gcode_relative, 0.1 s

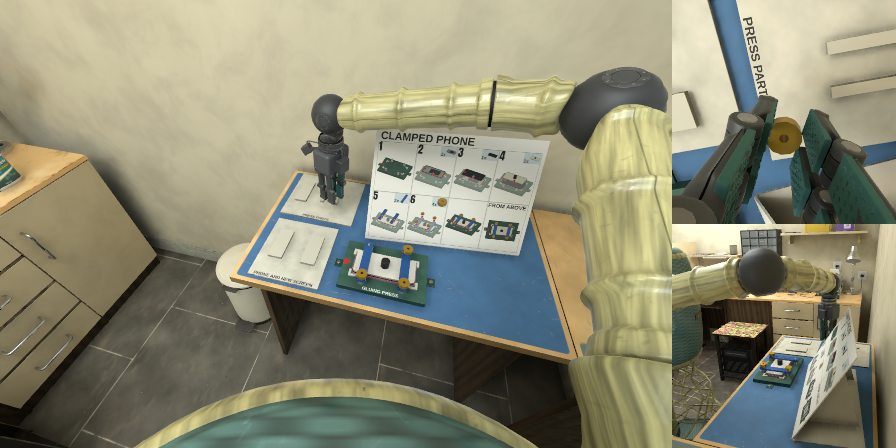R 765 12 99, 1 -1 -100, 74 -68 1, 22. Base. Head 0 46. Camera 131 0 622, 70 0 -72, 0 -100 0

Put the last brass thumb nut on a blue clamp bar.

G91 G1 X-24.2 Y-7.2 Z0.1 A0.1 B-0.1 C10.0 S12.9
